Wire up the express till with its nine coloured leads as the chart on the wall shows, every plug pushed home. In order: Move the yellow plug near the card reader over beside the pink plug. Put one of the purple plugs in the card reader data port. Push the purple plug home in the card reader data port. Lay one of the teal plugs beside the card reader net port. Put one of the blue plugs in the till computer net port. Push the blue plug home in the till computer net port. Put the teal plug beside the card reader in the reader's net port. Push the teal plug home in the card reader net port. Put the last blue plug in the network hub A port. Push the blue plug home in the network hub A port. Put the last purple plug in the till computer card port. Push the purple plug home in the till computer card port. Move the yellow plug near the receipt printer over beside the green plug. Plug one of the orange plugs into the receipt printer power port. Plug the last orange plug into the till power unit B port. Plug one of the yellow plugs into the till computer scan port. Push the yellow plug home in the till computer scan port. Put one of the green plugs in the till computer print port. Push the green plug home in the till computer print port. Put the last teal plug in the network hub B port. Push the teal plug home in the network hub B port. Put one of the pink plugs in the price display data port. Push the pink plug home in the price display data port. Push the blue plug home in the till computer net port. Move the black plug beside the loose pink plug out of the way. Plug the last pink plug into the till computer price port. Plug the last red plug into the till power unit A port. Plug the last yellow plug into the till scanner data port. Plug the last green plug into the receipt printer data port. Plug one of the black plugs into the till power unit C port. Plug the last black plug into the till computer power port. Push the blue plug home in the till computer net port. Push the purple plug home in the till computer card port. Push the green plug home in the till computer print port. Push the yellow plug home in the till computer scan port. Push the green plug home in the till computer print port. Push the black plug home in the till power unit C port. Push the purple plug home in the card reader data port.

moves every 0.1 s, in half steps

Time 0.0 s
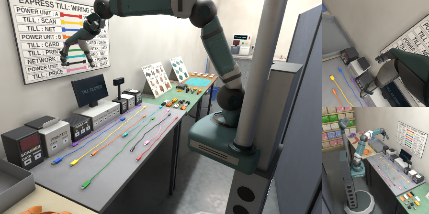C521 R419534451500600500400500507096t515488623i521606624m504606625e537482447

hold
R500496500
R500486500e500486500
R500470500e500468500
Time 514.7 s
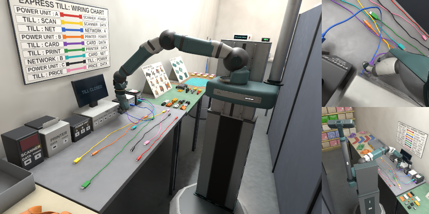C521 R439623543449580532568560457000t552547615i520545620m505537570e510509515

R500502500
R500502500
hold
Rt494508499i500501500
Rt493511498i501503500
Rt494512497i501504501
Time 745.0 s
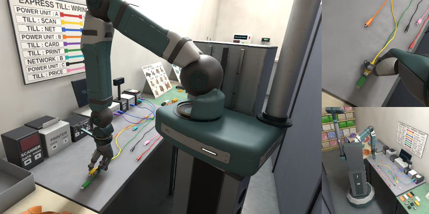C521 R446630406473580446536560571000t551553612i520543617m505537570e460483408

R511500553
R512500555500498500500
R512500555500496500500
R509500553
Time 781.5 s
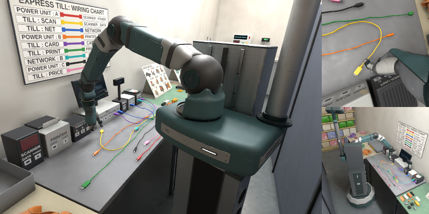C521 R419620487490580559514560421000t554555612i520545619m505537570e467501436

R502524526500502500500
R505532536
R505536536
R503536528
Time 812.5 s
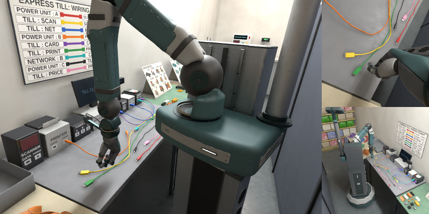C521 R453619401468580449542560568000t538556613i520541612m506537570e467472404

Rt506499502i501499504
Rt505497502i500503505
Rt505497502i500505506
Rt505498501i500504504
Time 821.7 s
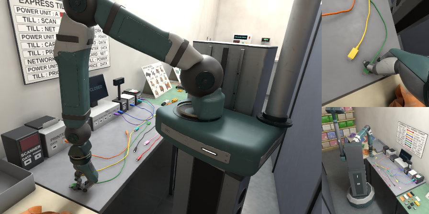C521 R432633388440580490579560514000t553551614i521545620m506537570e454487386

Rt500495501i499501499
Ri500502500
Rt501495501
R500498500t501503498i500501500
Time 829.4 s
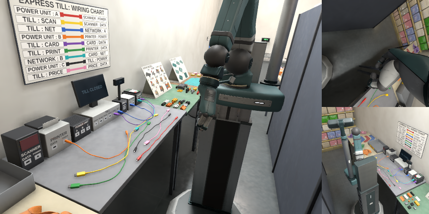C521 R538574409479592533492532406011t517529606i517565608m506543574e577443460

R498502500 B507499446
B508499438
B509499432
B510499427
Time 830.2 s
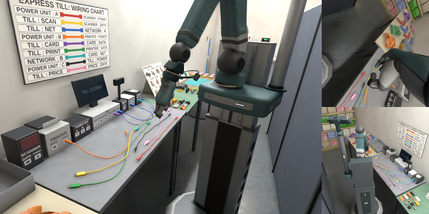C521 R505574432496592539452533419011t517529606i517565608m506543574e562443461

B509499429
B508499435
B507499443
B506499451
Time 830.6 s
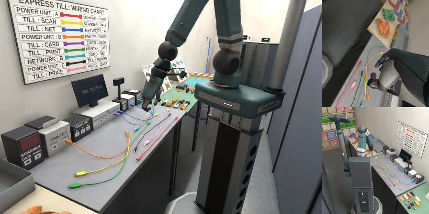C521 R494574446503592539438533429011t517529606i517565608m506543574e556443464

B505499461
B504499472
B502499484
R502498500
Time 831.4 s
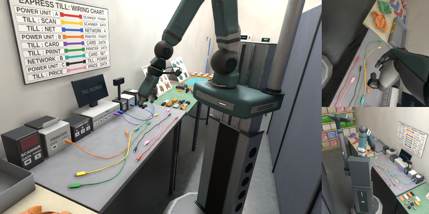C521 R491574452506592539433532434011t517529606i517565608m506543574e553443465

R478530528500508506500
R468548545499512511500
R461560559500516515500
R457566568500518516500
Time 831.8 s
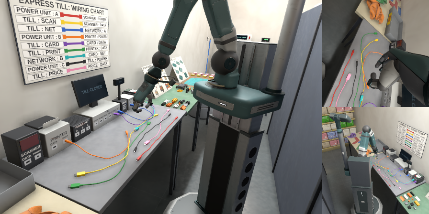C521 R484585462502592538424526441011t517529606i517565608m506543574e540447465

R456568571502518516500
R454570571502518516500
R452572572502518518500
R452572572502520518500
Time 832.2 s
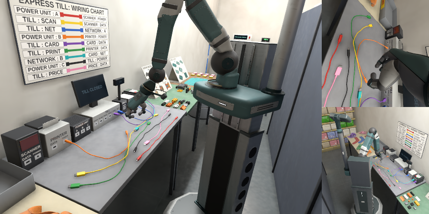C521 R475599474498592539415519451011t517529606i517565608m506543574e520458471

R454570571502520516500
R455568569502518516500
R459566566502516516500
R460560562502516516500
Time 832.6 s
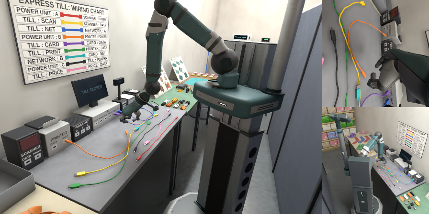C521 R466613489493591540408509463011t517529606i517565608m506543574e504473480

R463556557501514514500
R470546547501512512500
R480532534500508508500
R490516517501504504500
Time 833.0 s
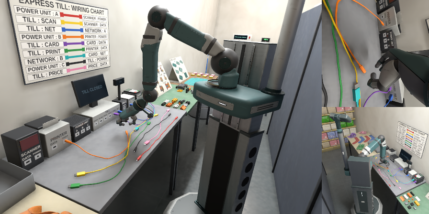C521 R459624499489590541404502472011t517529606i517565608m506543574e498485487

hold
R499500502
hold
R500502500
R502518491500500502500
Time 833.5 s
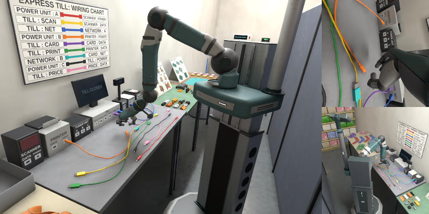C521 R459624499489590542404501472011t517529606i517565608m506543574e497487488

R504536484499498502500
R504544484
R501540489
R500532494
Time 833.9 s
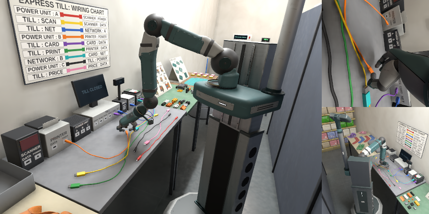C521 R459632497488590541404500471011t517529606i517565608m506543574e493495487

R501524496500500502500
R501514498
R500504500500500500500
hold
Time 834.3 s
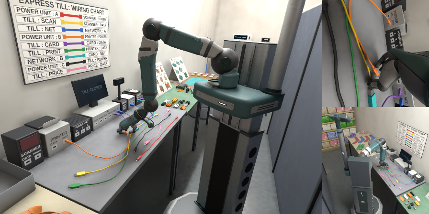C521 R459635496487590541404499471011t517529606i517565608m506543574e492498487

hold
hold
R500500500
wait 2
Rt501505500i501495500
hold
Ri501495500
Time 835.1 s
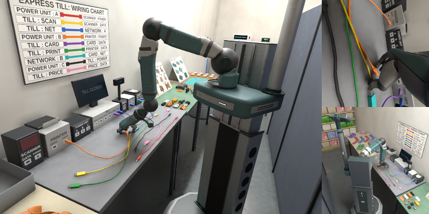C521 R459635496487590541404500471008t517530606i518563608m506543574e492498487

Ri500495500
Ri500495500
Rt500502500i500495500
Ri500500501
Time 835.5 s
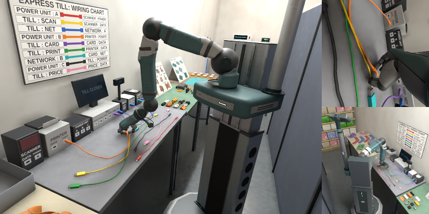C521 R459635496487590541404500471002t518533606i518557608m506543574e492498487

Rt500501499i500498499
Rt501504498i501495498m500500497
Rt501505497i501494497
Ri501494497m500500497
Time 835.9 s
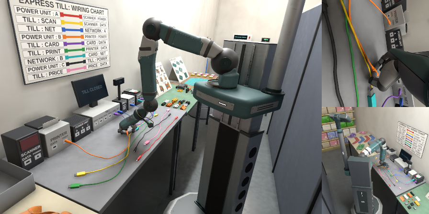C521 R459635496487590541404500471001t518534606i519556608m506544572e492498487

Rt500506497m500500497
Rt500505498i501495498m500500497
Ri501494498m500500497
Rt501506497i501494497m500500497
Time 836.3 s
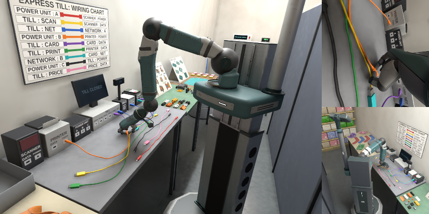C521 R459635496487590541404500471001t518534606i519556608m507544568e492498487

Rm500500497
Ri501493497m500500497
hold
Rm500501498
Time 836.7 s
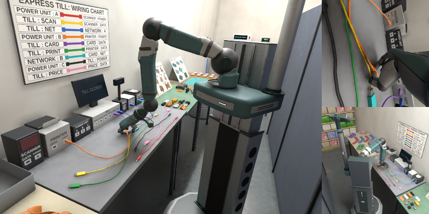C521 R459635496487590541404500471001t518534606i518556608m507544565e492498487

hold
R500502502502498501500
R500502500509492504500
R500502500516486506500
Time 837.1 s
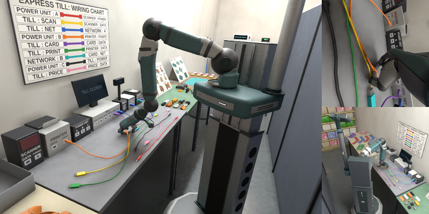C521 R459635496485589543405499468002t518534606i518556608m507545564e492498487

R502502500521482509500
R502502500521480509500
R502502500521482509500
R500502500520484507500
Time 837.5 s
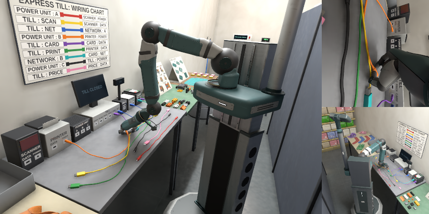C521 R459635497473581553410499456001t518534606i518556608m507545564e490502486

R500502500514490505500
hold
hold
Rt500509496i502491495
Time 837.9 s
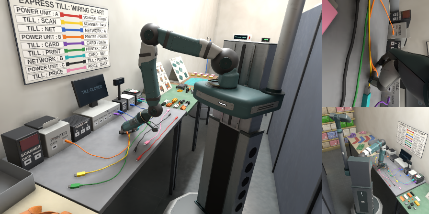C521 R459634497469577556412500452001t518534606i518556608m507545564e490503486

R500500500t502518490i504483488m500500501
R500490500t503527481i506475479
R500478500t504529479i507473477m499500500
R500472500t503526481i506476480m500501498
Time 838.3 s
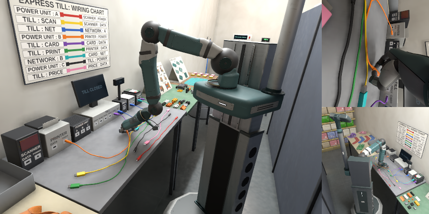C521 R459631497469577556412500452000t518536605i519556608m506545564e491501486

R500474500t503522486i505479484
R500484500t502518490i504482488m500501497
Rt502514492i503485490
Rt502513493i503486491m500500499
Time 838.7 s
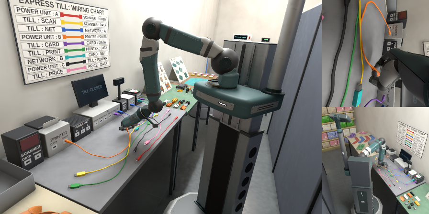C521 R459629497469577556412500452000t518536606i519556608m506546561e492497485

hold
hold
hold
hold
R498498499502498500500
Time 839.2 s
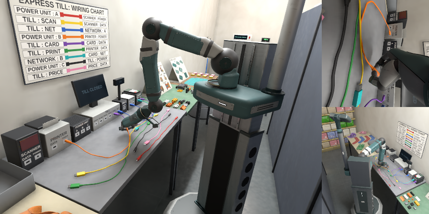C521 R459629497469577556412500452000t518536606i519556608m506546561e492497485

R486482493502494493500
R471464484502490485500t502514492m500500501
R455450476504486476500
R443444469505480470500
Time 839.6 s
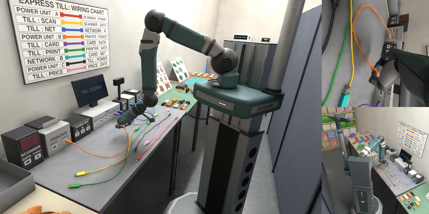C521 R455624495472578556415507447000t518536606i519556608m506546562e496488482

R435456465508476465500t502517490i504483488
R435474465509474461500t502520488i504481486
R435490463508472459500t503522485i505478483
R435498461508470459500t504525482i506476480
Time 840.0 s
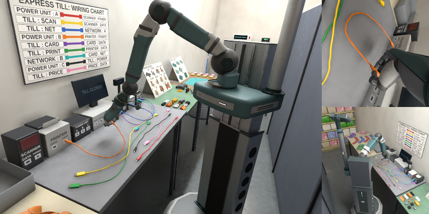C521 R440616487484581556435534433000t518536606i519556608m506546562e499481476

R429504456508470459500t504527480i506474478
R425508455505472464500t504528479i506474477
R430514460503478472500i507474477
R438518466503484481500
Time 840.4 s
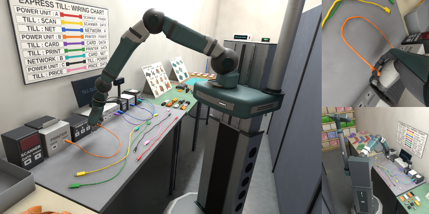C521 R424618479494581558461552424000t517537605i519556608m506546562e493492471

R449526478501490487500
R460534489500494494500
R471538501
R481534505
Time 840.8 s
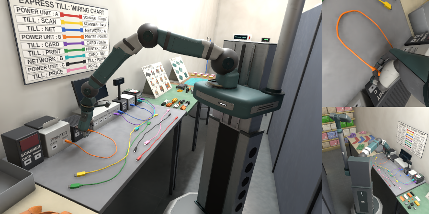C521 R415624476497581558469555422000t516537605i519556608m506546562e488505469

R491522504
R496508501t506524483i506476480
R500500500500500500500t505520487i505478484m500500498
Rt505517490i504481487
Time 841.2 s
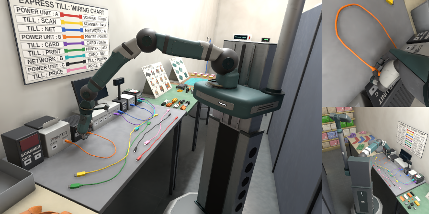C521 R414627476497581558468555422000t516537605i519556608m506546562e487509469

Rt504513493i503485490
Rm500500501
hold
hold
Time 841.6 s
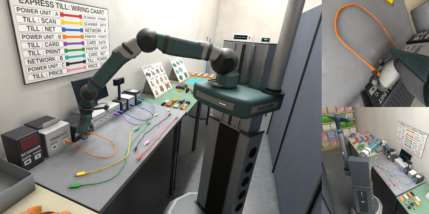C521 R414627477497581558468555422000t517536606i519556609m506546561e487509469

hold
hold
R493500506
R488500509
R488500509
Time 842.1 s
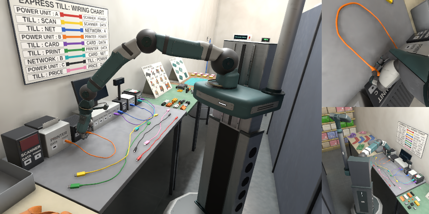C521 R413627478497581559468555422000t517536606i519556609m506546562e487510470

R491500504
R491500504
R491500504
hold
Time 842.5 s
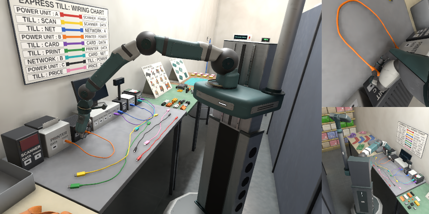C521 R411627478497581559468555423000t518536606i519556609m506546562e486512470

Rt503517490i503483488m500499501
Rt503520488i504481486
Rt504522486i505478483
Rt504526482i506475479
R495498497t505528479i507474476
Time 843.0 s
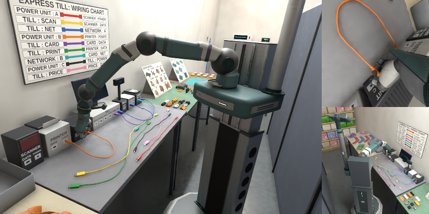C521 R411627479497581559469555423000t518536606i519556608m506545563e486512470

R493496496
R491494496
R489494499
R488494501
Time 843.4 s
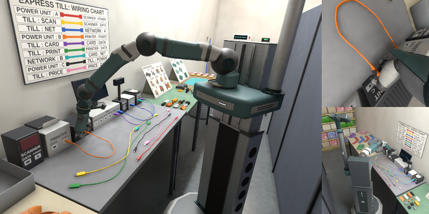C521 R410627478497581559469555423000t519536606i519556608m506545563e486513470

R488494503
R489494505
R489494505
R488494503
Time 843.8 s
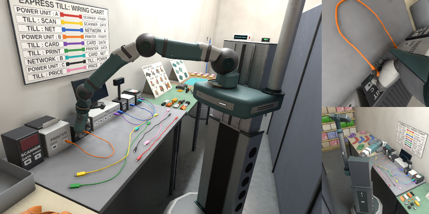C521 R409627478497581559469555423000t519537606i519556608m506545563e486514470

R488496503
R488494503
R486492503
R484492504
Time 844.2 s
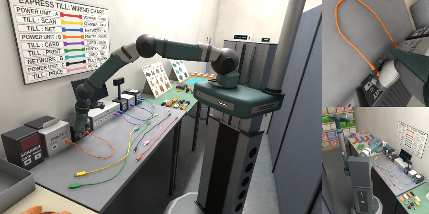C521 R409627479497581559469555423000t520537606i519556608m506545563e486515471

hold
R485492506
hold
hold
R492496502
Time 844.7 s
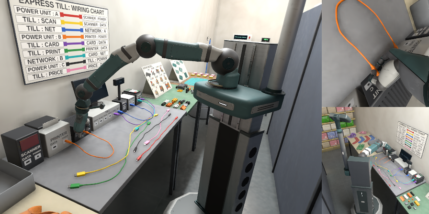C521 R409627479497581559469555423000t520537605i519556608m506545563e486515471

R500498500
hold
R500498500
R500498498
hold
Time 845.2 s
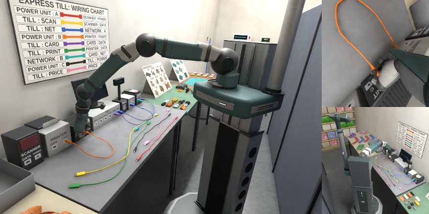C521 R409627479497581559469555423000t520537605i519556608m506545563e486514470

Rt502522485i505478483
Rt501508496i502491496
Rt500499500i500501500
Rt500497500i499503500
Rt500495500i499505499
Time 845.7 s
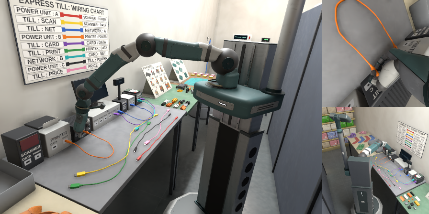C521 R409627478497581559468555423002t520534606i519558609m506545563e486514470

Rt499493501i499508499m500499505
Rt498494500i499507499m500499506
Rt498499500i499503499m500500506
Rm500500506
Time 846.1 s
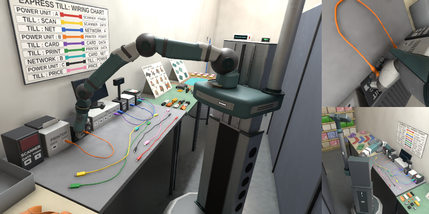C521 R409627478497581559468555423012t518528606i518565608m506544567e486514470

Ri500499500m500500506
hold
hold
hold
hold
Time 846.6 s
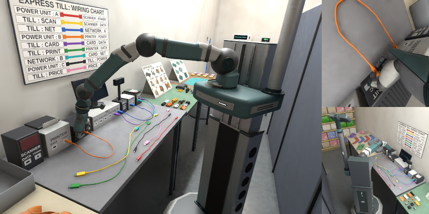C521 R409627478497581559468555423009t518530606i518564608m506544574e486514470

R500498500
R504486491
R509472479
R520460472
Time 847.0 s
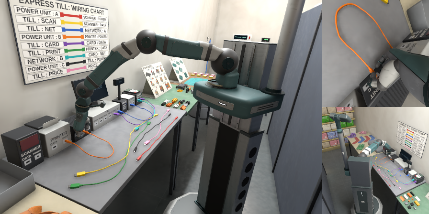C521 R410623475496581558468554422009t518530606i518564608m506544574e487510469

R529454474
R537458483500502500500
R543468491500502498500
R550478502500504498500
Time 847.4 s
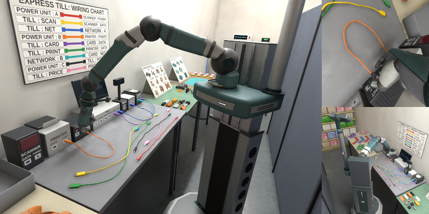C521 R419615472497582558468554422009t518530606i518564608m506544574e490497467

R557486515500504498500
R565492531501506496500
R571494546500508494500
R567496562500510494500
